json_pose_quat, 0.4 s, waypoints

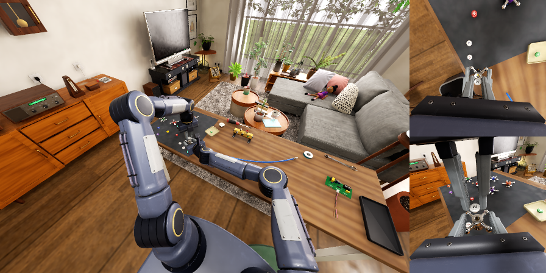R 501 439 78, 45 79 -41, 87 -49 0, 52. L 498 437 131, 0 0 -100, 87 -49 0, 17. Camera 43 74 736, 60 33 -72, 50 -87 2
{"right": {"position": [0.501, 0.439, 0.078], "rotation": [0.274, -0.725, -0.425, -0.468], "gripper": 0.052}, "left": {"position": [0.498, 0.437, 0.131], "rotation": [0.001, 0.863, 0.505, -0.002], "gripper": 0.017}}

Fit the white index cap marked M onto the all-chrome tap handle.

{"right": {"rotation": [0.274, -0.724, -0.425, -0.469], "gripper": 0.042}, "left": {"position": [0.499, 0.437, 0.123], "rotation": [0.002, 0.867, 0.499, 0.000], "gripper": 0.012}}
